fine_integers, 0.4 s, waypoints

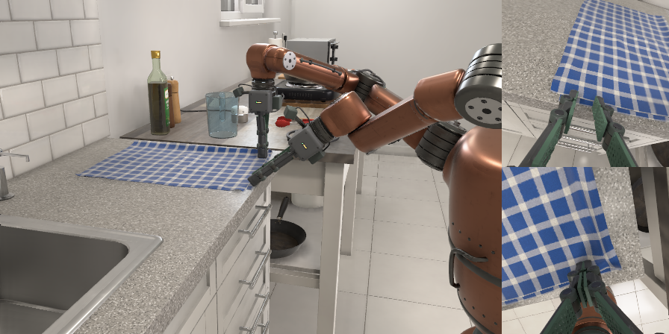R 416 -633 171, 0 0 -100, -71 -71 0, 0. L 534 -450 174, 54 -54 -64, -71 -71 0, 28. Camera 1080 489 555, -46 -83 -31, -87 49 0
41636,-63347,17139,-29011,12004,1,0,53426,-45009,17429,23856,-9915,11219,2754

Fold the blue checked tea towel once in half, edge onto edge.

41733,-63355,17093,-28971,12139,-136,9,53858,-45470,17629,23933,-9887,11118,2760
